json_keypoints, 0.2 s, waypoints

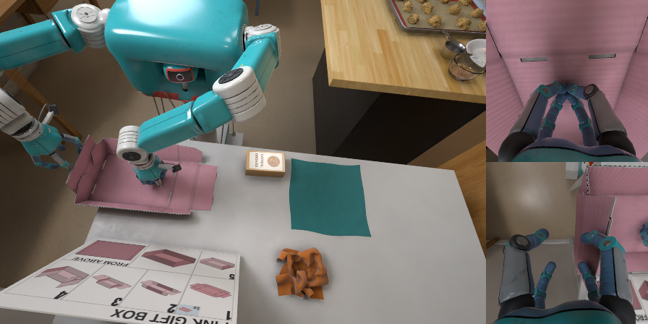R 466 -246 877, 0 6 -100, 68 74 4, 66, tips 0 -44 125, 36 0 124, 0 36 125, -36 0 125. L 456 -15 775, 1 0 -100, 71 71 1, 3, tips 0 8 123, 8 0 123, 0 -8 123, -8 0 123. Base. Camera 726 267 1488, -47 -1 -88, -12 99 5
{"right": {"points": [466.4, -253.7, 997.1, 436.7, -277.7, 875.4, 495.1, -214.2, 879.3], "thumb": [0.0, -44.0, 125.0], "index": [35.7, 0.0, 124.1], "middle": [0.0, 35.8, 124.6], "ring": [-36.1, 0.0, 124.7]}, "left": {"points": [454.6, -14.7, 895.2, 463.9, -6.5, 775.3, 447.6, -22.8, 775.1], "thumb": [0.0, 8.3, 123.2], "index": [8.2, 0.0, 123.1], "middle": [0.0, -8.2, 123.1], "ring": [-8.4, 0.0, 123.0]}, "base": [0.0, 0.0, 0.000]}

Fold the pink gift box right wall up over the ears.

{"right": {"points": [467.4, -240.4, 995.7, 435.9, -271.6, 874.8, 499.2, -202.7, 876.7], "thumb": [0.0, -40.9, 124.0], "index": [47.2, 0.0, 121.6], "middle": [0.0, 45.9, 122.1], "ring": [-38.4, 0.0, 123.7]}, "left": {"points": [454.6, -13.6, 879.5, 464.0, -3.8, 759.5, 445.7, -21.9, 759.4], "thumb": [0.0, 7.6, 123.1], "index": [7.4, 0.0, 123.2], "middle": [0.0, -12.0, 125.2], "ring": [-6.6, 0.0, 122.3]}, "base": [0.2, 0.0, 0.000]}
